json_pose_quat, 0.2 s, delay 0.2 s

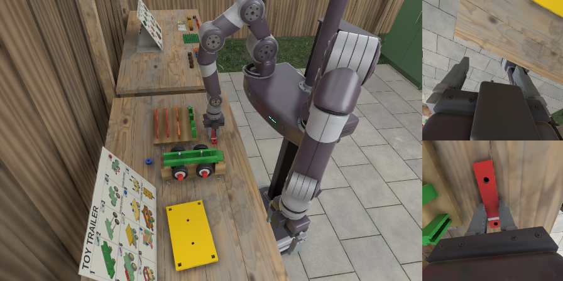R 233 -235 776, 0 0 -100, -98 21 0, 27. L 321 410 982, 0 0 -100, 0 -100 0, 94. Base. Camera 673 668 1693, -31 -65 -69, -91 41 3
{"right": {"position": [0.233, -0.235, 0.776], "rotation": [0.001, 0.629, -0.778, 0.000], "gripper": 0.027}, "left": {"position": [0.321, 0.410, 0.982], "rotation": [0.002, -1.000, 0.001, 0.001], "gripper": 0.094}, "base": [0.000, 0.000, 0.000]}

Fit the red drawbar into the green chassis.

{"right": {"position": [0.236, -0.224, 0.814], "rotation": [0.001, 0.672, -0.741, -0.001], "gripper": 0.000}}
